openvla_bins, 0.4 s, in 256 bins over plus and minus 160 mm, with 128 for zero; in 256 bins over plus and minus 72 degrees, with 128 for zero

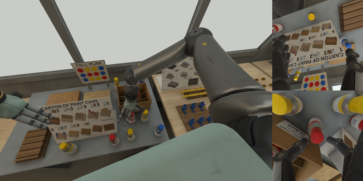R -34 146 697, -5 67 74, -55 60 -58, 41, tips 0 -31 145, 23 97 134, 0 28 146, -23 103 129. L -450 123 443, 0 62 79, -98 -14 12, 126, tips 0 76 145, 23 -74 147, 0 -74 147, -23 -74 147. Base. Camera 802, 0 -61 -79

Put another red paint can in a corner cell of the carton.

128 136 138 128 128 128 88 128 125 128 128 128 128 128 132 129 128 128 128 128 128 128 128 128 128 255 128 128 128 128 128 128 128 128 128 128 128 128 128 128 128
